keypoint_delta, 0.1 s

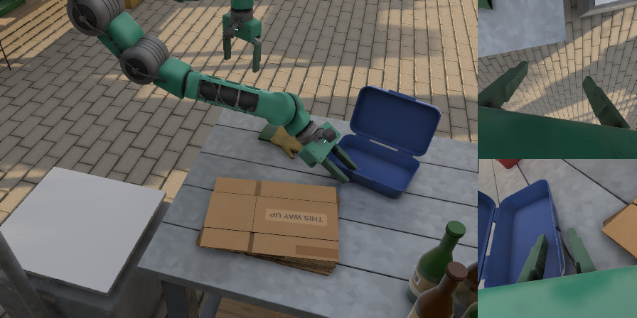R 284 775 791, 72 57 -40, -57 15 -81, 36. L 9 673 1183, 0 100 -1, -75 0 66, 104. Base. Camera 1597, 0 67 74, 100 0 0

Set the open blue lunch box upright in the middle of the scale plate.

R500500500480505471520494528 B500500500
